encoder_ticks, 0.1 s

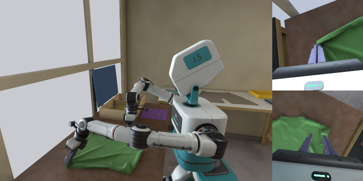R joints 116 16 -98 97 -65 73 -94, 411 44 117, 4 24 -97, 12 96 24, 45. L joints 97 4 -107 36 -89 63 -164, 748 106 37, 47 0 -88, -29 -94 -16, 3. Torso joints 202. Base. Camera 371 782 631, 1 -96 -27, -100 -1 0
3363,2232,939,3157,1303,2878,980,45,3151,2088,834,2454,1039,2761,178,3,202,0,0,2048

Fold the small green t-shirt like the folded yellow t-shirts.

3362,2230,939,3155,1303,2878,981,45,3152,2094,833,2464,1038,2760,182,5,202,0,0,2048
